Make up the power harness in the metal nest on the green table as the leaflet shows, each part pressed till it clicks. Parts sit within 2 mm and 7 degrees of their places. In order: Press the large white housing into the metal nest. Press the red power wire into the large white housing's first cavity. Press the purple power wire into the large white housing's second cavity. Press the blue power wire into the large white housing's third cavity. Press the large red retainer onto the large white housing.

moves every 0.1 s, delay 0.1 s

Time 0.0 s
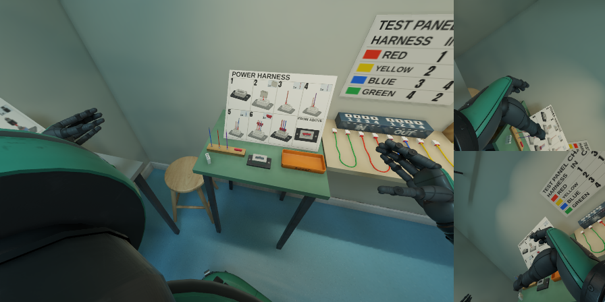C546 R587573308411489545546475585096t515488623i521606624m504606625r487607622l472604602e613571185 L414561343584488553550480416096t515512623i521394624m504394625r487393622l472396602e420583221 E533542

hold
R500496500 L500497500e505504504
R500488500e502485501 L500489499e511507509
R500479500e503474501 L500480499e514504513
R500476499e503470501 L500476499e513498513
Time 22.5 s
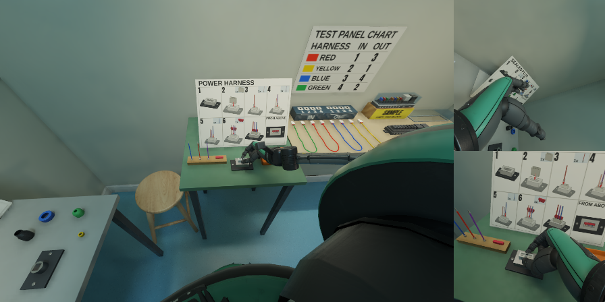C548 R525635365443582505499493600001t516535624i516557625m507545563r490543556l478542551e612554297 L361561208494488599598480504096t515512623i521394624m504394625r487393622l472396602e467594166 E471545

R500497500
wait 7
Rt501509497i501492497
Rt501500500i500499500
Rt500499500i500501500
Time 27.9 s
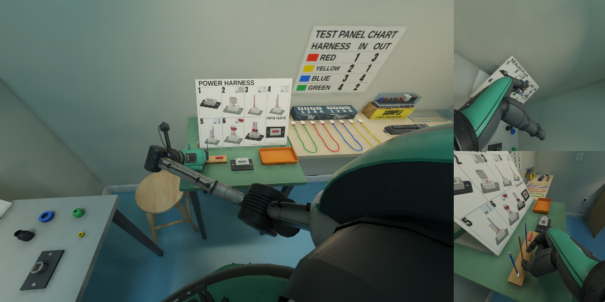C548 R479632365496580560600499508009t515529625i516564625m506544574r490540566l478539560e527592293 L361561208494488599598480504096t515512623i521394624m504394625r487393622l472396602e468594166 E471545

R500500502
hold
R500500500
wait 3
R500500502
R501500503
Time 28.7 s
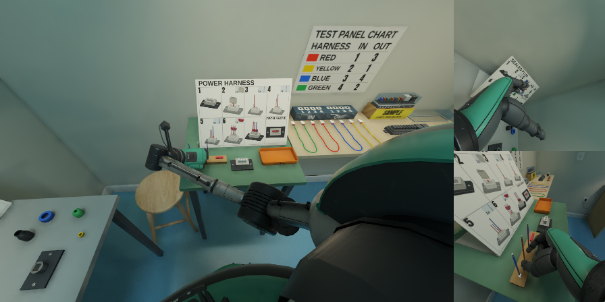C548 R479632366496580560600499508009t515529625i516564625m506544574r490540566l478539560e527592293 L361561208494488599598480504096t515512623i521394624m504394625r487393622l472396602e468594166 E471545

R501500504500500501500
R501500504
R500500503
hold
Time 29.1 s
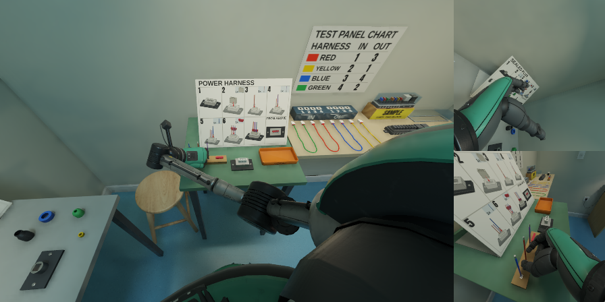C548 R479632368495580560600500508009t515529625i516564625m506544574r490540566l478539560e527592293 L361561208494488599598480504096t515512623i521394624m504394625r487393622l472396602e468594166 E471545

hold
hold
Rt500506500i500495500
hold
Rt500506500i500495500
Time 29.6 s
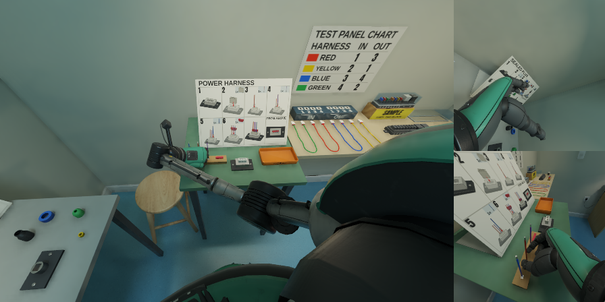C548 R479632368495580560600500508004t515533625i516560626m506544574r490540566l478539560e527592294 L361561208494488599598480504096t515512623i521394624m504394625r487393622l472396602e468594166 E471545

Rt500505500i501495500
Rt500505500i501495500
Rt500505500i501495500
Rt500505500i501495500
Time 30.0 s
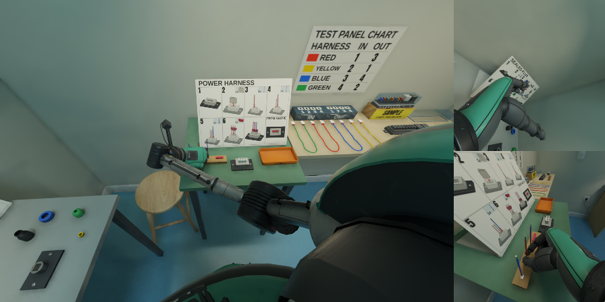C548 R479632368495580560600500508000t515539625i516555626m506544574r490540566l478539560e527592293 L361561208494488599598480504096t515512623i521394624m504394625r487393622l472396602e468594166 E471545

Rt500502499i500498499r500500499l501500499
R501499500i500498499m500500499r500500498
R501497500i500498498m500500498l500501498
R500493500i500501499
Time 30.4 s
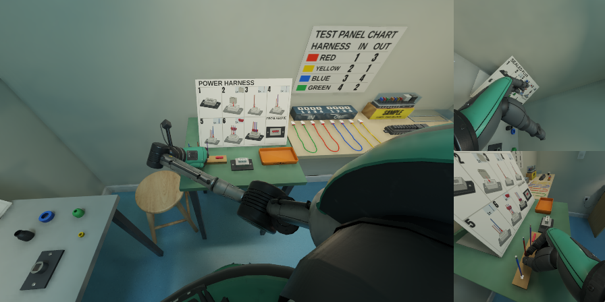C548 R479632368495580560600500508000t515537625i517552626m506544573r490540565l479539558e528592294 L361561208494488599598480504096t515512623i521394624m504394625r487393622l472396602e468594166 E471545

R500488500i500502500r500500499
R500487500
R500490500
R500494500
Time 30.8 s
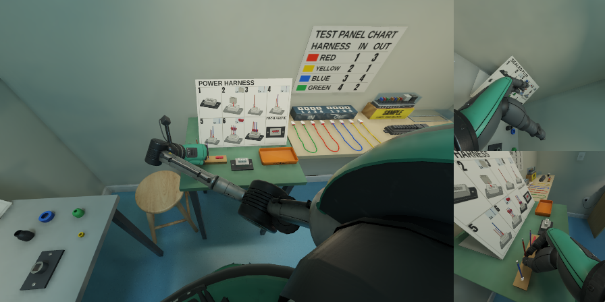C548 R479627368495580560600500508000t515537625i517552626m506544572r490540564l478540558e528592294 L361561208494488599598480504096t515512623i521394624m504394625r487393622l472396602e468594166 E471545

hold
hold
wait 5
R505496494
R512493487
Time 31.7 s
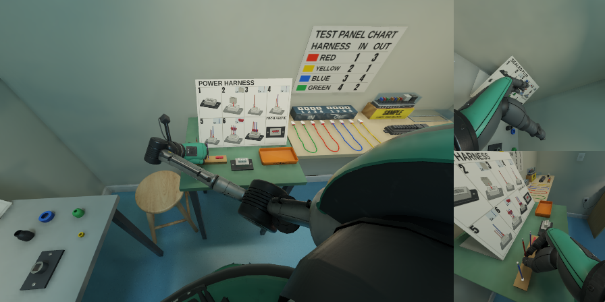C548 R479627367495580560600500508000t515537625i517552626m506544572r490540564l478540558e529592294 L361561208494488599598480504096t515512623i521394624m504394625r487393622l472396602e468594166 E471545

R525489482500500501500e530513494
R537487482501500501500e538517488
R547487488501500502500e542517484
R553490494501501501500
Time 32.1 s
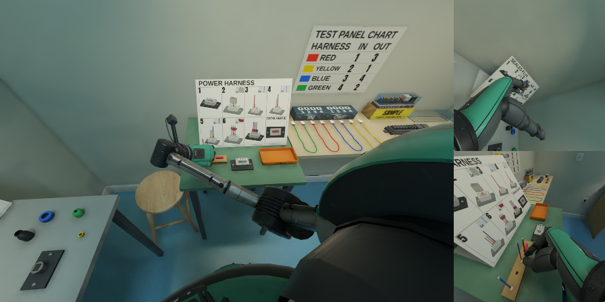C548 R490622361493580560600502509000t515537625i517552626m506544572r490540564l478540558e543599289 L361561208494488599598480504096t515512623i521394624m504394625r487393622l472396602e468594166 E471545

R555493501501501501500e542510483
R553497505501500501500e533510475
R548501507502500501500e523509470
R541503507e515507472
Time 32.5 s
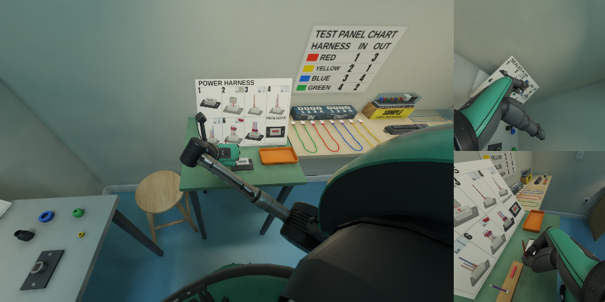C548 R512619361492579561600504509000t515537625i517552626m506544572r490540564l478540558e557603280 L361561208494488599598480504096t515512623i521394624m504394625r487393622l472396602e467594166 E471545

R528505505501501500500e509504482
R515505503
R506503502
hold
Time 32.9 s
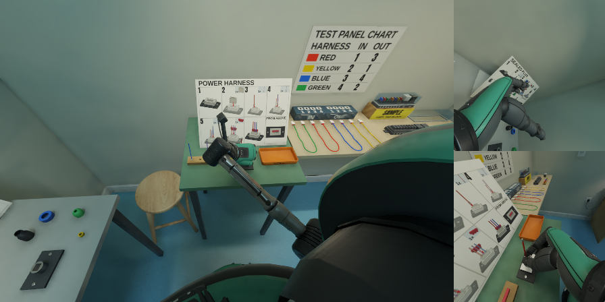C548 R522621363492578562600504508000t515537625i517552626m506544572r490540564l478540558e560604275 L361561208494488599598480504096t515512623i521394624m504394625r487393622l472396602e467594166 E471545

hold
hold
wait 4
R500501500
R500502499
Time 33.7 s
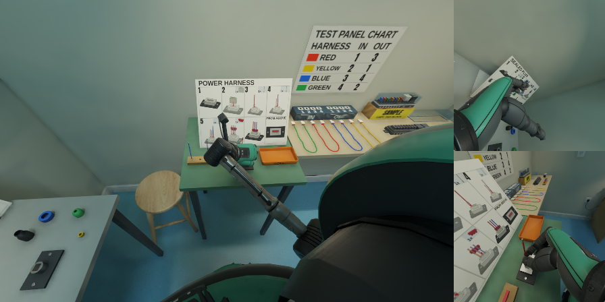C548 R522621363492578562600504508000t515537625i517552626m506544572r490540564l478540558e560604275 L361561208494488599598480504096t515512623i521394624m504394625r487393622l472396602e468594166 E471545

R500503499
R500504500
R500504500
R500504499
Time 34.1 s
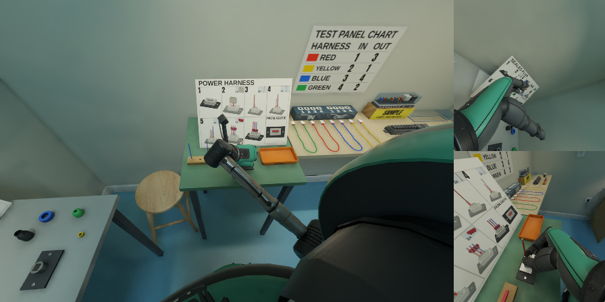C548 R522623363492578562600504508000t515537625i517552626m506544572r490540564l478540558e560604274 L361561208494488599598480504096t515512623i521394624m504394625r487393622l472396602e467594166 E471545

R500504499
R501505499
R501506500
R500506500
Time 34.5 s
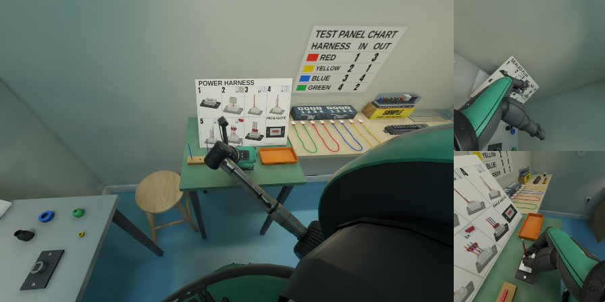C548 R523625363492578562600504508000t515537625i517552626m506544572r490540564l478540558e561604274 L361561208494488599598480504096t515512623i521394624m504394625r487393622l472396602e468594166 E471545

R500505501
R500504501
hold
R500501500
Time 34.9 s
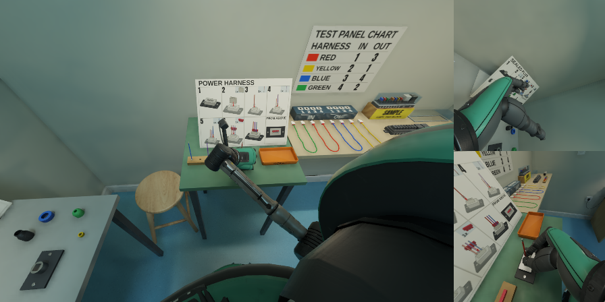C548 R523627363492578562600504508000t515537625i517552626m506544572r490540564l478540558e560604273 L361561208494488599598480504096t515512623i521394624m504394625r487393622l472396602e468594166 E471545

hold
hold
hold
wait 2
R500502500t502509497i500499498m500500498r500500499l501500499
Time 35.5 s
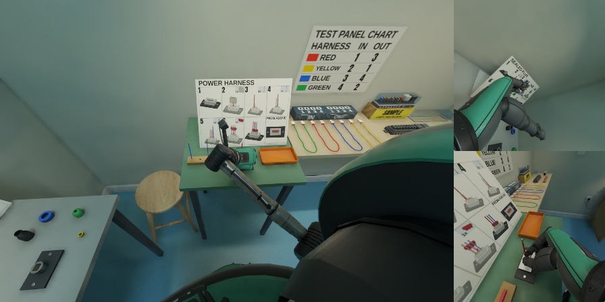C548 R523627363492578562600504508000t515537625i517552626m506544572r490540564l478540558e560604273 L361561208494488599598480504096t515512623i521394624m504394625r487393622l472396602e468594166 E471545

R500504500t502512496i500497498m500500497r500500497l501500498
R500505500t502512497i501493497m500500497
R500506500i501491497m500500497r500500497l500500498
R501508500m500500497r500500497l500500498
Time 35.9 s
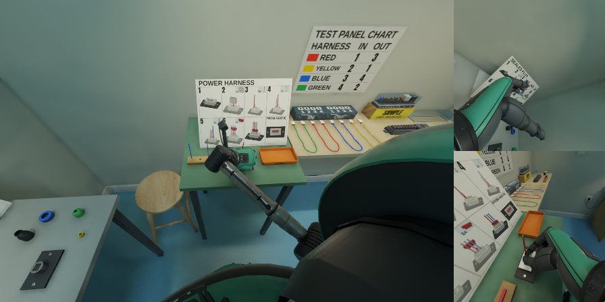C548 R522629363492578562600504508000t516540624i516554626m506544568r490540561l479540555e560604273 L361561208494488599598480504096t515512623i521394624m504394625r487393622l472396602e468594166 E471545

R501507500t500508497i501492497m500500497l500501498
R501505500t500506498i501495498r500501498l500501498
Rt500507498
R501503501t501509498i501495499r500501500
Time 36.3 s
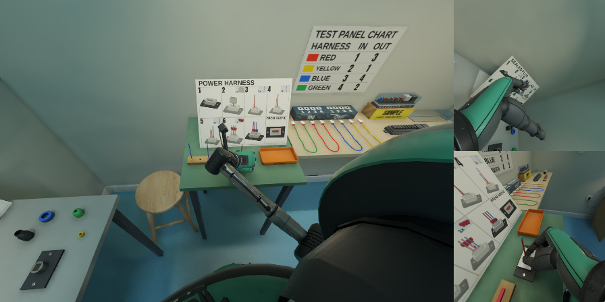C548 R522630363492578562600504508000t516539625i517552625m506544566r490541558l478541553e560604273 L361561208494488599598480504096t515512623i521394624m504394625r487393622l472396602e468594167 E471545

R501502501t501510497i501494499m500501499r499501500
R501501501t500511497i501493498r499501499
R501500501t500511496i501492497m500501498l500501499
R501499501r500501498
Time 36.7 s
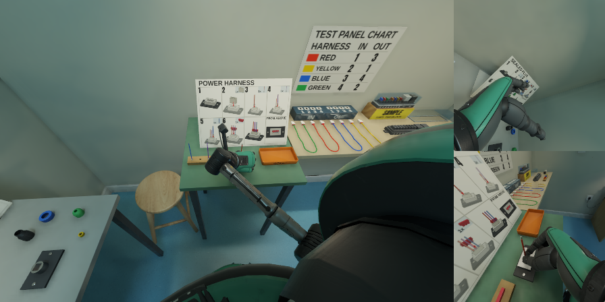C548 R522630363492578562600504508000t516539625i517552626m506545564r490542558l478541552e560604273 L361561208494488599598480504096t515512623i521394624m504394625r487393622l472396602e468594167 E471545

Rt501511496
R501499501
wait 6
R501498501t502509497i501495498
R501497501t502507498i501496499m500500501r500500501
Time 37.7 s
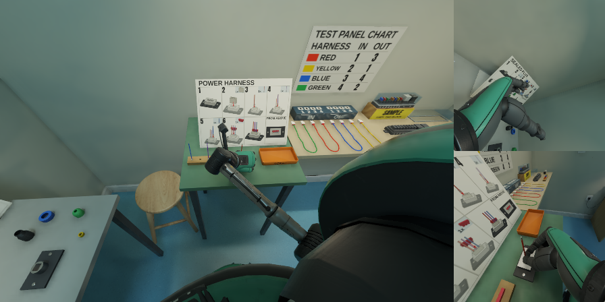C548 R522630363492578562600504508000t515540625i517552625m506545563r490543556l478542552e560604272 L361561208494488599598480504096t515512623i521394624m504394625r487393622l472396602e468594166 E471545

R501496501i500497499m500499502r500499502l501499501
R501495501t501506498i500497499m500499503r500499502l501499502
R501494501i500498499m500499503r500499503l501499503
R501494501501500500500t502505498m500500503
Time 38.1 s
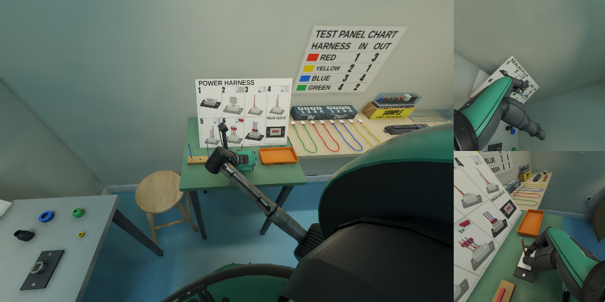C548 R522629363492578562600504508000t514539625i516553626m506544566r490542559l479541553e560604273 L361561208494488599598480504096t515512623i521394624m504394625r487393622l472396602e468594166 E471545

Rt503505499m500500503r500500502l500499502
Rr500500502
Rm500500502l500499501
Rt503505499
Rl501500501
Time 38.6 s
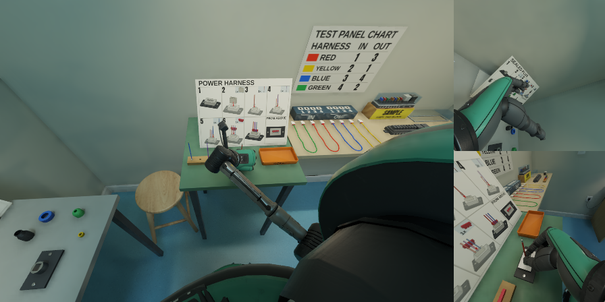C548 R522628363492578562600504508000t513539625i516553626m506544570r490540563l479540557e560604273 L361561208494488599598480504096t515512623i521394624m504394625r487393622l472396602e468594166 E471545

hold
Rr500499501
Ri500499500m500500501
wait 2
Rt502503499
Rt501501500i500499500
Rt500499500i500501500
Rt500499500i500502500
Rt501498500i500503500
Rt501498500i500503500
